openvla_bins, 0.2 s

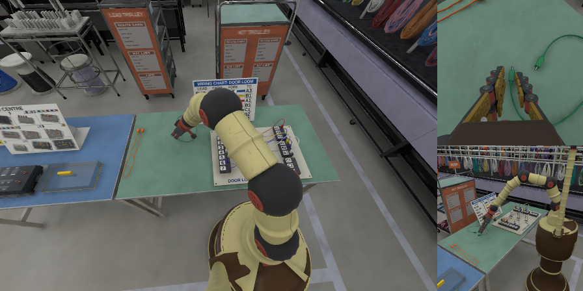R -277 -74 1031, -48 20 85, 51 -73 46, 19. Base. Head -13 57. Camera 895, 0 -54 -84

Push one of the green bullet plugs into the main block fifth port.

126 132 134 127 140 147 38 128 128 128 128 128
